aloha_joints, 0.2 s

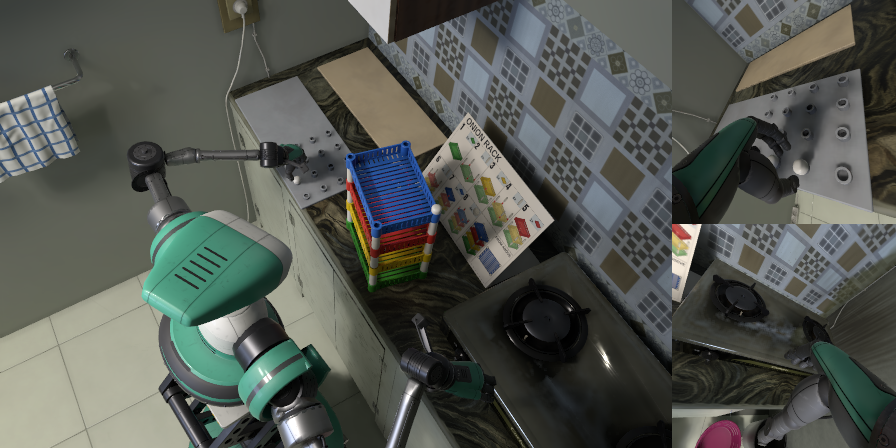R joints 122 105 -77 132 -101 100 -130, 341 -428 1143, 0 1 -100, 86 -51 0, 96, tips 15 -12 123, 21 106 124, 4 106 125, -13 107 122, -28 104 102. L joints 72 89 -75 118 50 -64 68, 476 418 918, 1 1 -100, -89 -46 -1, 36, tips 15 -21 124, 24 -72 125, 6 -72 125, -10 -40 66, -21 -39 60. Torso joints 253. Base. Camera -108 -619 2438, 31 44 -84, 80 -60 -1
[1.253, 1.553, -1.312, 2.056, 0.868, -1.109, 1.183, 0.37, 0.015, -0.021, 0.124, 0.024, -0.072, 0.125, 0.006, -0.072, 0.125, -0.010, -0.040, 0.066, -0.021, -0.039, 0.060, 2.125, 1.840, -1.344, 2.300, -1.758, 1.747, -2.261, 1.00, 0.015, -0.012, 0.123, 0.021, 0.106, 0.124, 0.004, 0.106, 0.125, -0.013, 0.107, 0.122, -0.028, 0.104, 0.102, 0.253, 0.000, 0.000, 0.000]

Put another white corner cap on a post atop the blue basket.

[1.255, 1.551, -1.312, 2.057, 0.868, -1.112, 1.183, 0.37, 0.014, -0.021, 0.124, 0.024, -0.072, 0.125, 0.006, -0.072, 0.125, -0.010, -0.040, 0.067, -0.021, -0.039, 0.060, 2.124, 1.839, -1.344, 2.299, -1.759, 1.747, -2.261, 1.00, 0.015, -0.012, 0.123, 0.021, 0.106, 0.124, 0.004, 0.106, 0.125, -0.013, 0.107, 0.122, -0.028, 0.104, 0.102, 0.253, 0.000, 0.000, 0.000]
